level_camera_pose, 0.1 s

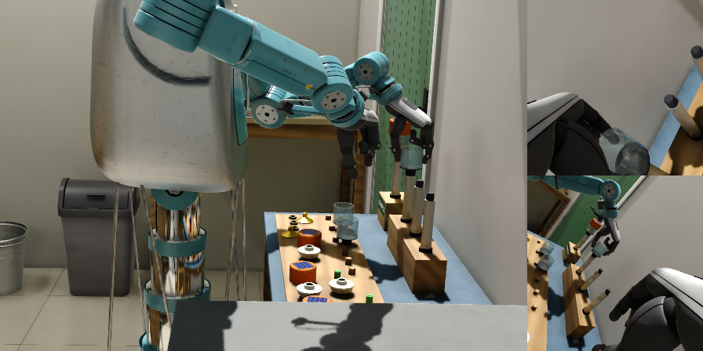R 181 341 1367, 15 97 21, 57 -26 78, 21, tips 15 22 124, 15 72 126, 6 43 74. L 348 416 1760, 3 100 -1, -93 3 36, 28, tips 14 -16 124, 14 -74 125, 6 -45 63. Base. Camera 1404, 1 26 97, 100 -3 0
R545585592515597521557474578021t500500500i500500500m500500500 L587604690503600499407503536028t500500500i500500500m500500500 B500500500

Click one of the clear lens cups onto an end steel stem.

R546585592515597521557474578020 L587608691501600499407501536013t503470493i505528491
